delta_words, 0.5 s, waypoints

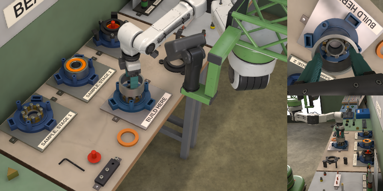R -41 1256 1248, 0 100 0, 27 0 -96, 62. Base. Camera 1364, 0 73 68, 100 0 0

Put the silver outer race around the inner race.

R down 50 open 6 B500500500
